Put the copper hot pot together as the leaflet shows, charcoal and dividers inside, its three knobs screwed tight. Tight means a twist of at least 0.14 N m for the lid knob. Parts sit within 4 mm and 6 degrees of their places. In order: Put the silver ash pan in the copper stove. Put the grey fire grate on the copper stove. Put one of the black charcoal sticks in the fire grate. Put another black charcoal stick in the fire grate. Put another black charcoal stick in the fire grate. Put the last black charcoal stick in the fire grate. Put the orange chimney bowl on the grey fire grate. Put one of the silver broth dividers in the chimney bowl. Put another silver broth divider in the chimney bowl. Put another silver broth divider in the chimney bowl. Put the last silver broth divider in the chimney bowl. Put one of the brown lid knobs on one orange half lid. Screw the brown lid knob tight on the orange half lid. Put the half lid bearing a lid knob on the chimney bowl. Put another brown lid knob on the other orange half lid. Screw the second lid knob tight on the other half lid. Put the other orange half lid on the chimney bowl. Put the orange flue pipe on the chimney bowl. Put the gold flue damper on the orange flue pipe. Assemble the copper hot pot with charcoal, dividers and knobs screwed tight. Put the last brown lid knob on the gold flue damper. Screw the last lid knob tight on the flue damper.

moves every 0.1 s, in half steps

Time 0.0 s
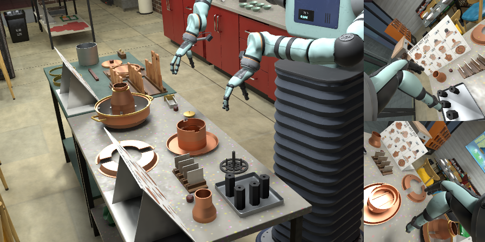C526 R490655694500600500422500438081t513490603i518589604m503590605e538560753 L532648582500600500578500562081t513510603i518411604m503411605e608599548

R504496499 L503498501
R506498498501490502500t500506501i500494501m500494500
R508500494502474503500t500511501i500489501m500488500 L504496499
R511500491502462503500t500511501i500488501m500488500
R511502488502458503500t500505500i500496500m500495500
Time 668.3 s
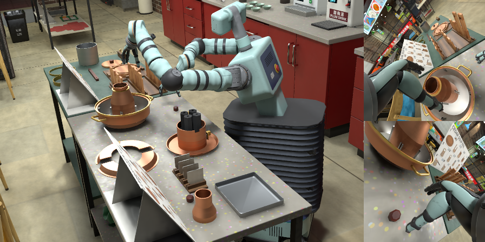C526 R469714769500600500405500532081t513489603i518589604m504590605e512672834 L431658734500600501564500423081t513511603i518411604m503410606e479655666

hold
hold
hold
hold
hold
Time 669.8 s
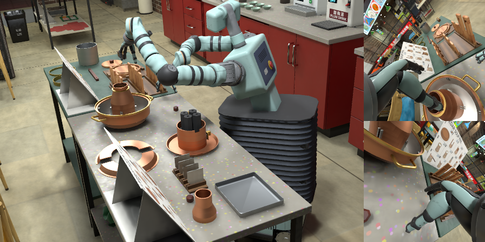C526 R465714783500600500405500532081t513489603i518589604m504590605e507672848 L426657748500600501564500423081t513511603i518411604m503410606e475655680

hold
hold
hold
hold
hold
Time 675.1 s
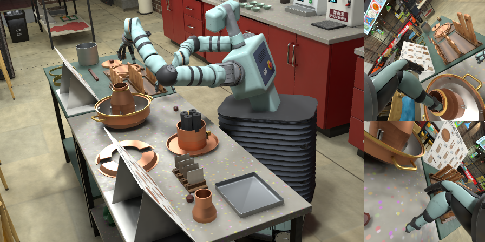C526 R463714783500600500405500532081t513489603i518589604m504590605e506672848 L425658748501600501565500424081t513511603i518411604m503410606e474655680

hold
hold
hold
hold
hold
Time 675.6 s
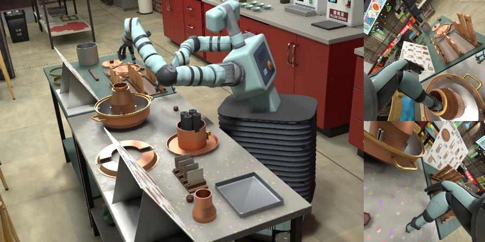C526 R463714783500600500405500532081t513489603i518589604m504590605e506672848 L425658748501600501565500424081t513511603i518411604m503410606e474655680

hold
hold
hold
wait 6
B499501500
B491508500
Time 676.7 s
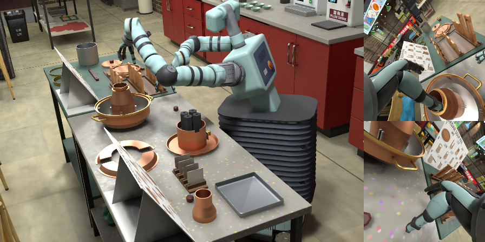C526 R463714783500600500405500532081t513489603i518589604m504590605e506672848 L425658748501600500565500424081t513511603i518411604m503410606e474655680

B481518499
B475524499
B476523499
B485515499
hold
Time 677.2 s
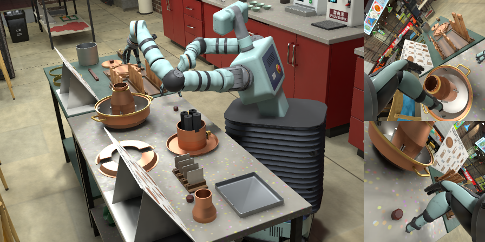C526 R470713768500600501405499532081t513489603i518589604m504590605e512672834 L432657732500600501564501424081t513511603i518411604m503410606e480655666

hold
hold
hold
hold
hold
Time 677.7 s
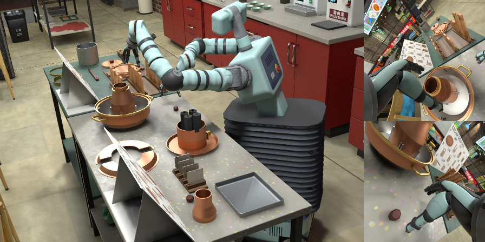C526 R470714769500600500405500532081t513489603i518589604m504590605e512672834 L431658734500600501564500423081t513511603i518411604m503410606e480655666

hold
hold
hold
hold
hold
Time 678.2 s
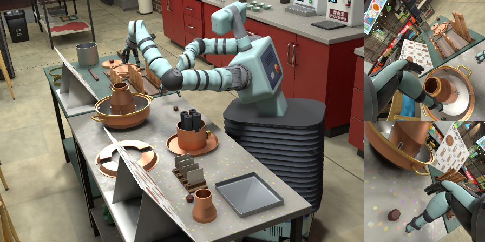C526 R470714770500600500405500532081t513489603i518589604m504590605e512672834 L431658734501600501564500423081t513511603i518411604m503410606e480655666

hold
B501499500
B508493500
B518483500
B525476501
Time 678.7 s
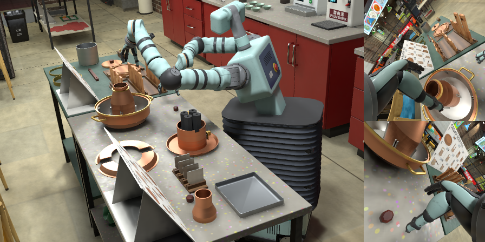C526 R467714775500600500405500532081t513489603i518589604m504590605e510672839 L428658740500600501564501424081t513511603i518411604m503410606e477655672

B524477501
B517484500
hold
hold
hold
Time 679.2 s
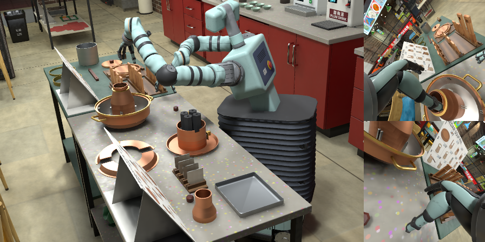C526 R464714783500600500405500532081t513489603i518589604m504590605e506672848 L425657748500600501564500424081t513511603i518411604m503410606e474655680

hold
L496502512
hold
hold
hold
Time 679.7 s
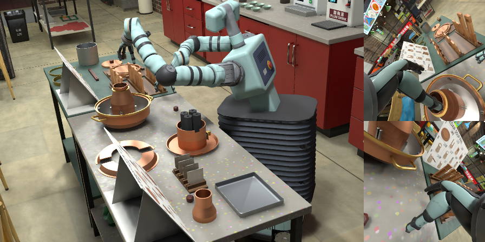C526 R463714784500600500405500532081t513489603i518589604m504590605e506672848 L425658748501600501564500424081t513511603i518411604m503410606e473655680

hold
hold
hold
hold
hold
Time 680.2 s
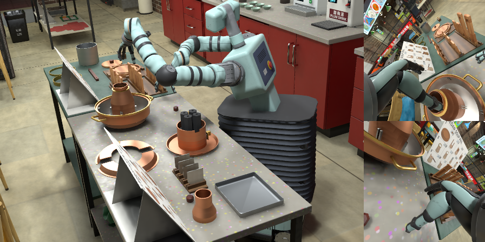C526 R463714784500600500405500532081t513489603i518589604m504590605e506672848 L425658748501600501564500424081t513511603i518411604m503410606e473655680

hold
hold
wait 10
B495505500
B485515501
B476523502
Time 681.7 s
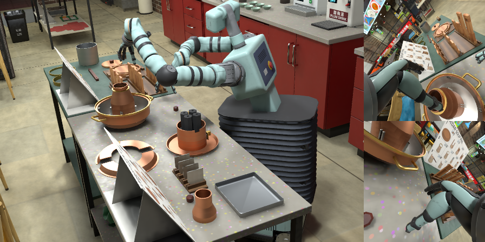C526 R464715781500600499405501532081t513489603i518589604m504590605e507672844 L426658746501600500564499424081t513511603i518411604m503410606e475655676

B474525502
B480520501
B490509501
hold
hold
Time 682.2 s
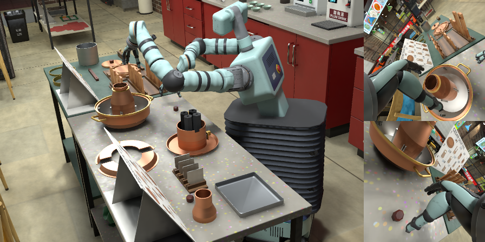C526 R470714767500600501405500532081t513489603i518589604m504590605e512673834 L431658731500600501565501424081t513511603i518411604m503410606e480655666

hold
hold
hold
hold
hold
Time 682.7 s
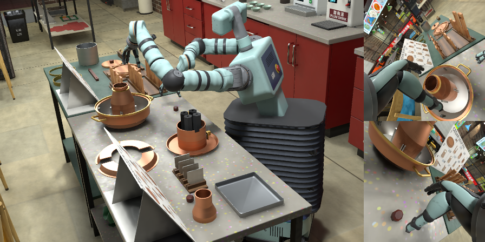C526 R470714768500600500405500532081t513489603i518589604m504590605e512672833 L431658732500600501565500424081t513511603i518411604m503410606e480655665

hold
hold
hold
hold
hold
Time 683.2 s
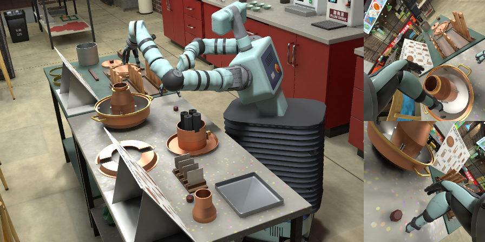C526 R470714768500600500405500532081t513489603i518589604m504590605e512672833 L431658733500600501565500424081t513511603i518411604m503410606e480655665

B503497500
B512489499
B522480498
B526477497
B521480497
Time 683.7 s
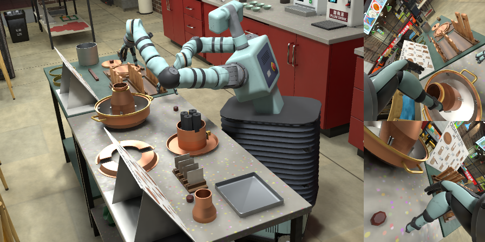C526 R466714777500600500405500532081t513489603i518589604m504590605e508673844 L427658741500600501565500424081t513511603i518411604m503410606e475655676

B511490499
hold
hold
hold
hold
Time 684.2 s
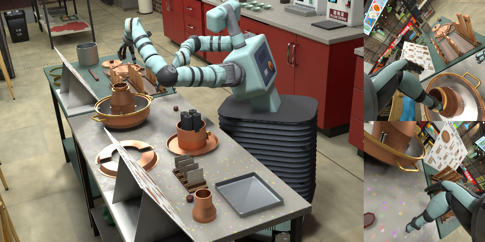C526 R464713781500600500405500532081t513489603i518589604m504590605e506672847 L425657746500600501564501423081t513511603i518411604m503410606e474655679

hold
hold
hold
hold
hold
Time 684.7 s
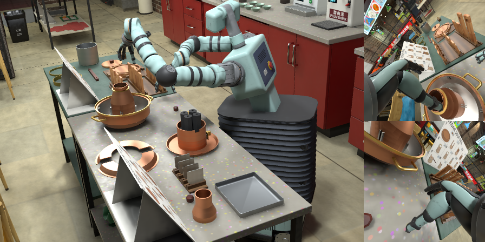C526 R463714782500600500405500532081t513489603i518589604m504590605e506672847 L425658747500600501564500423081t513511603i518411604m503410606e473655679

hold
hold
hold
hold
hold
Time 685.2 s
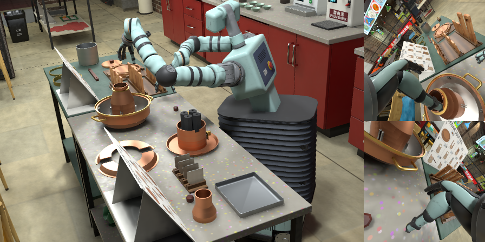C526 R463714782500600500405500532081t513489603i518589604m504590605e506672847 L425658747501600501564500423081t513511603i518411604m503410606e473655679

hold
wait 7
B499501500
B491508501
B481518501
B475524501
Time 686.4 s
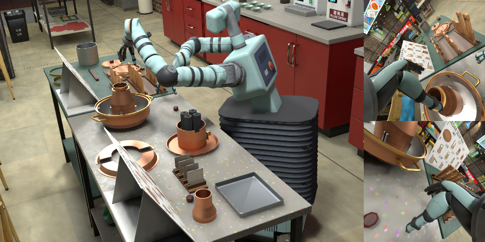C526 R465715778500600499405501532081t513489603i518589604m504590605e508672842 L426658744501600500564499424081t513511603i518411604m503410606e476655674

B477522502
B486513501
hold
hold
hold
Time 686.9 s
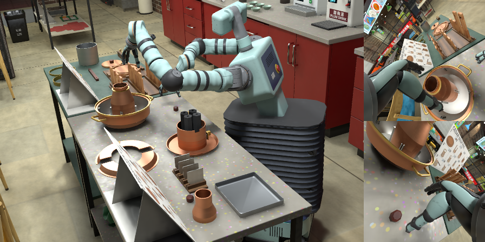C526 R469714770500600500405500532081t513489603i518589604m504590605e512673834 L430658734501600500565500424081t513511603i518411604m503410606e479655666

hold
hold
hold
hold
hold
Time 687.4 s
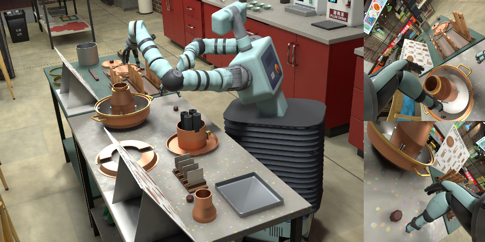C526 R469714768500600500405500532081t513489603i518589604m504590605e512672833 L431658733500600501565500424081t513511603i518411604m503410606e480655666

hold
hold
hold
hold
hold
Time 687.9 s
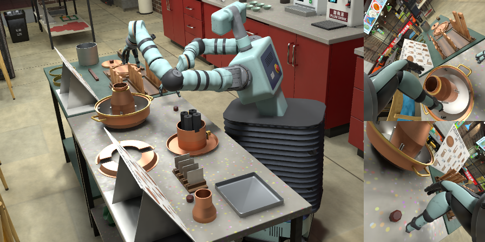C526 R469714769500600500405500532081t513489603i518589604m504590605e512672833 L431658733500600501565500424081t513511603i518411604m503410606e480655666

B506494500
B515483499
B522475499
B522475499
B516482500
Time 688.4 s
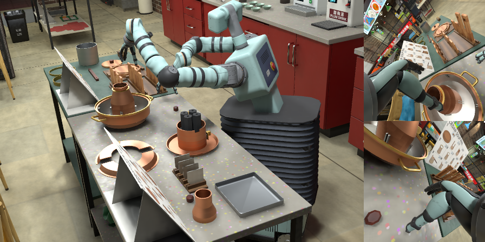C526 R466714779500600500405500532081t513489603i518589604m504590605e508673846 L427658744501600500565500424081t513511603i518411604m503410606e475655678

hold
hold
hold
hold
hold
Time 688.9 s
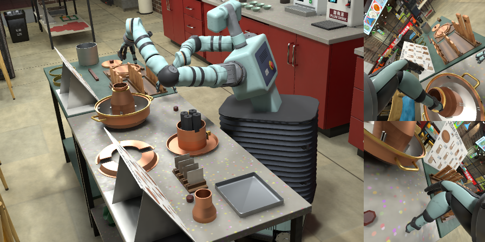C526 R465714782500600500405500532081t513489603i518589604m504590605e507672847 L426658746500600501565500424081t513511603i518411604m503410606e475655679

hold
hold
hold
hold
hold
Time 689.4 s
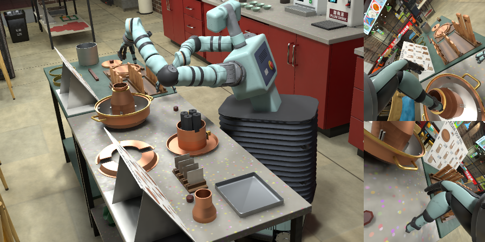C526 R465714782500600500405500532081t513489603i518589604m504590605e507672847 L426658747500600501565500424081t513511603i518411604m503410606e475655679

hold
hold
hold
hold
hold
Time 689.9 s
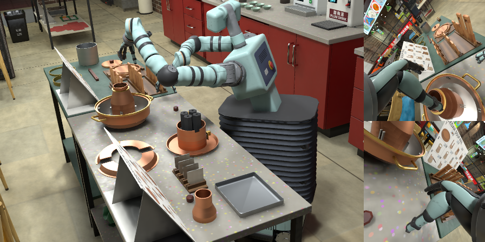C526 R464714783500600500405500532081t513489603i518589604m504590605e507672847 L426658747501600501565500424081t513511603i518411604m503410606e475655680

hold
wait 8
B496505500
B487514500
B479523500
B477526501
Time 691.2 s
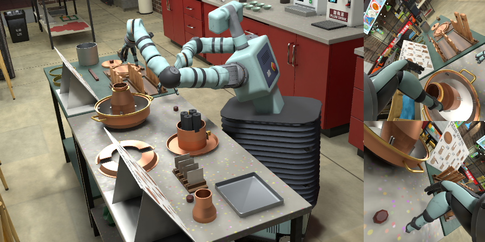C526 R467714776500600499405500532081t513489603i518589604m504590605e509672840 L428658741501600500565500424081t513511603i518411604m503410606e478655672

B482520501
hold
hold
hold
hold
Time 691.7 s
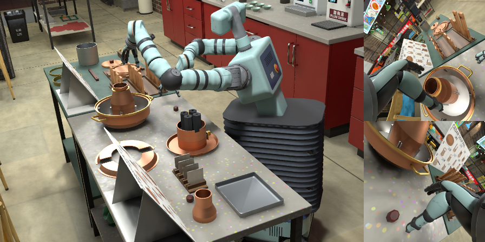C526 R469715770500600499405501532081t513489603i518589604m504590605e512673834 L430658736501600500565499424081t513511603i518411604m503410606e479655667

hold
hold
hold
hold
hold
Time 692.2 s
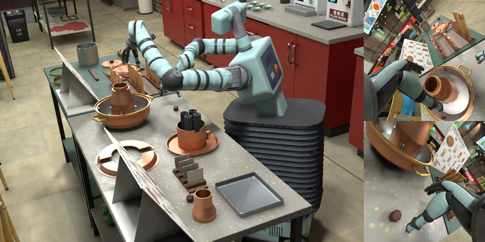C526 R469714769500600500405500532081t513489603i518589604m504590605e512672834 L431658734501600500565500424081t513511603i518411604m503410606e480655666

hold
hold
hold
hold
B502498500
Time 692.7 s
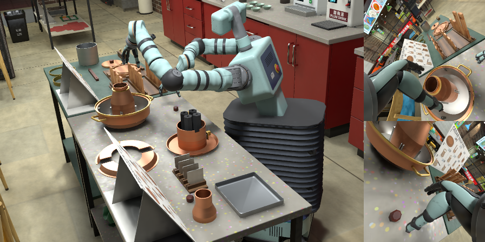C526 R469714769500600500405500532081t513489603i518589604m504590605e512672834 L431658734501600501565500424081t513511603i518411604m503410606e480655666

B510489499
B520480498
B524476497
B520479497
B511488499
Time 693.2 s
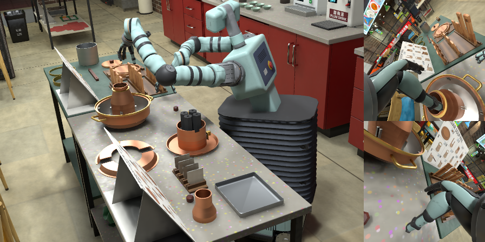C526 R463715785501600499406501533081t513489603i518589604m504590605e507673847 L424659751501600500564499423081t513511603i518411604m503410606e474655679

hold
hold
hold
hold
hold
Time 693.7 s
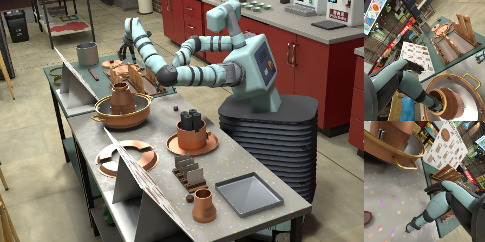C526 R464714783500600500406500533081t513489603i518589604m504590605e507672848 L425658748501600500564500423081t513511603i518411604m503410606e474655680

hold
hold
hold
hold
hold
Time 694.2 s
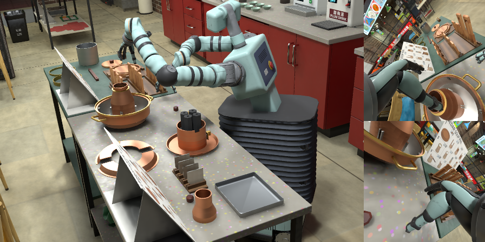C526 R464714783500600500405500533081t513489603i518589604m504590605e507672848 L425658748501600501564500423081t513511603i518411604m503410606e474655680

hold
hold
hold
hold
hold
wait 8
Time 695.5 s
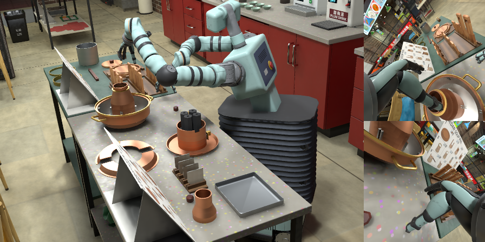C526 R464714783500600500406500533081t513489603i518589604m504590605e507672848 L425658748501600501564500423081t513511603i518411604m503410606e474655680

B494506500
B484516501
B477523502
B476524502
B482518501
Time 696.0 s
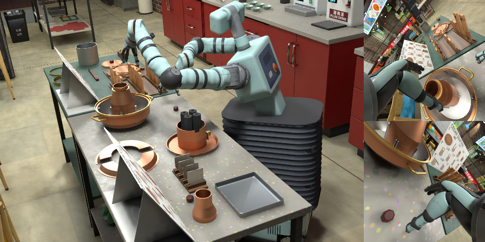C526 R469713770500600500405500532081t513489603i518589604m504590605e511672836 L431657735500600501564501424081t513511603i518411604m503410606e479655668

hold
hold
hold
hold
hold
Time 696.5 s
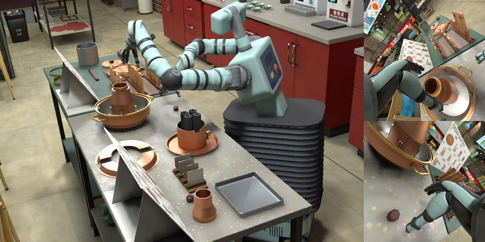C526 R469714770500600499405501532081t513489603i518589604m504590605e512672834 L430658735501600500564500424081t513511603i518411604m503410606e480655666

hold
hold
hold
hold
hold
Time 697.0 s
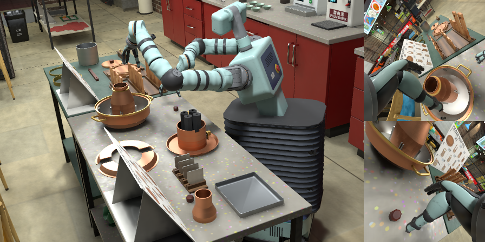C526 R469714769500600500405500532081t513489603i518589604m504590605e512672834 L431658734501600500564500424081t513511603i518411604m503410606e480655666

hold
hold
hold
B502498500
B509490500
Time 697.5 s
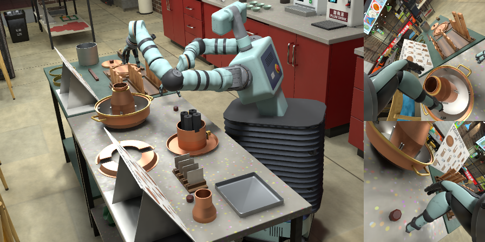C526 R469714769500600500405500532081t513489603i518589604m504590605e512672834 L431658734500600501564500424081t513511603i518411604m503410606e480655666

B519480501
B526475501
B525476501
B517483500
hold
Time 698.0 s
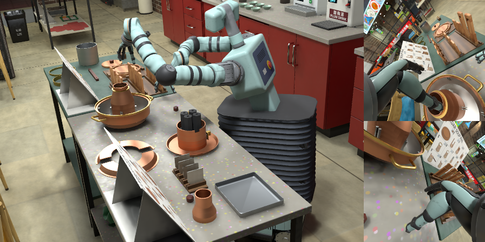C526 R463715785501600499405501532081t513489603i518589604m504590605e506672849 L424659750501600500565499424081t513511603i518411604m503410606e474655681

hold
hold
hold
hold
hold
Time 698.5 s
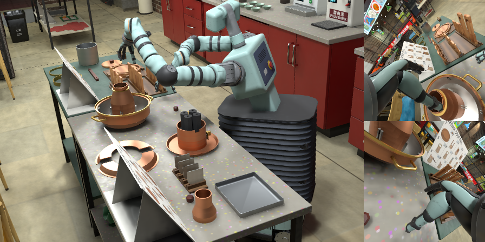C526 R463714784500600500405500532081t513489603i518589604m504590605e506672849 L425658749501600500565500424081t513511603i518411604m503410606e474655681

hold
hold
hold
hold
hold
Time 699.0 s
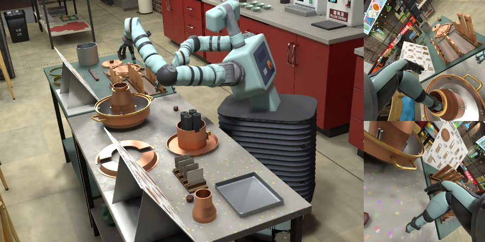C526 R463714784500600500405500532081t513489603i518589604m504590605e506672849 L425658748501600501565500424081t513511603i518411604m503410606e474655681

hold
hold
hold
hold
hold
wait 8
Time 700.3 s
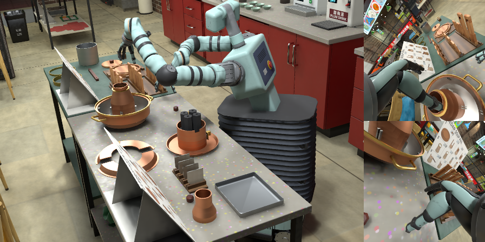C526 R463714784500600500405500532081t513489603i518589604m504590605e506672849 L425658749501600501565500424081t513511603i518411604m503410606e474655681

B496504500
B487512500
B477521501
B473525501
B477521501
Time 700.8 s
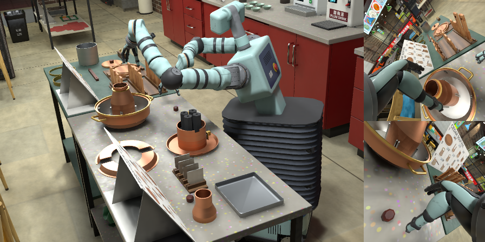C526 R470713770500600500405500532081t513489603i518589604m504590605e510672838 L431657735500600501565501424081t513511603i518411604m503410606e479655669

B487512501
hold
hold
hold
hold
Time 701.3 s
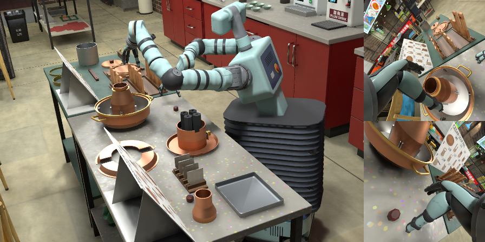C526 R469715770500600499405501532081t513489603i518589604m504590605e512672834 L431658735501600500565499424081t513511603i518411604m503410606e480655666

hold
hold
hold
hold
hold
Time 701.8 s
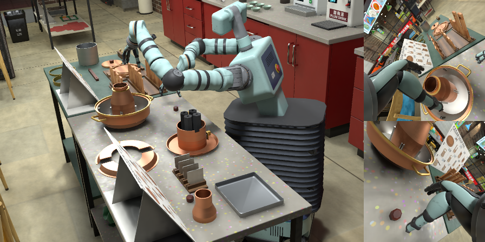C526 R470714769500600500405500532081t513489603i518589604m504590605e512672834 L431658734501600500565500424081t513511603i518411604m503410606e481655666

hold
L504496499
hold
B503498500
B511490499
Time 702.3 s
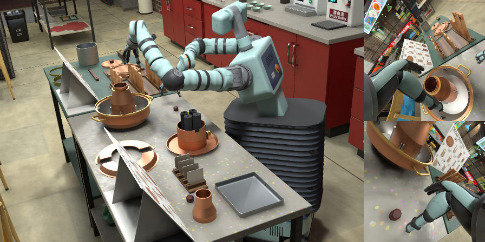C526 R470714769500600500405500532081t513489603i518589604m504590605e512672834 L431658734500600501565500424081t513511603i518411604m503410606e480655666

B520481498
B525477498
B522480498
B512489499
hold
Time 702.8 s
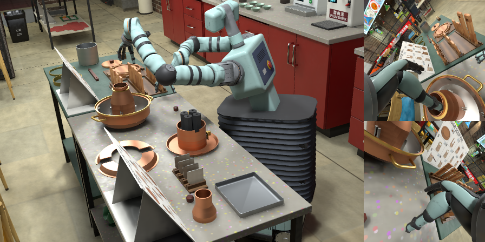C526 R463715784501600499405501532081t513489603i518589604m504590605e506672847 L424658750501600500564499423081t513511603i518411604m503410606e474655680

hold
hold
hold
hold
hold
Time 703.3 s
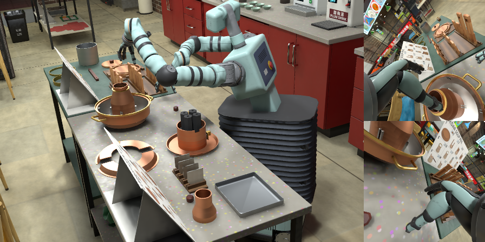C526 R464714783500600500405500532081t513489603i518589604m504590605e507672847 L425658748501600500564500423081t513511603i518411604m503410606e474655680

hold
hold
hold
hold
hold
